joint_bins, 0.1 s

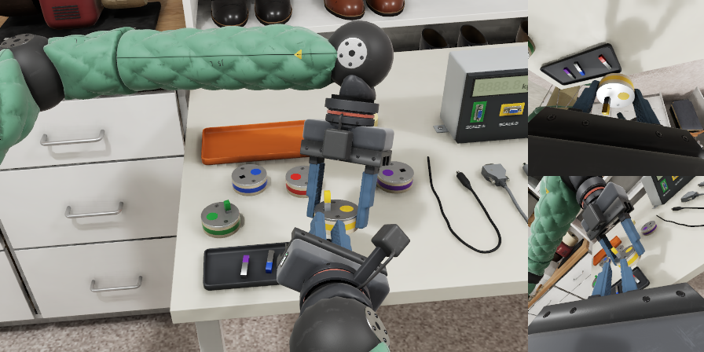R joints 86 -4 -91 95 -130 13 -117, 574 537 121, -1 98 -19, 89 -7 -44, 17. L joints -48 92 55 103 -59 96 -98, 589 602 90, -13 -47 -87, 91 -41 9, 59. Torso joints 437. Camera 552 13 585, -8 80 -59, 100 6 -5

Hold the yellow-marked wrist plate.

118 127 135 129 126 135 135 118 128 128 128 128 128 128 128 114 128
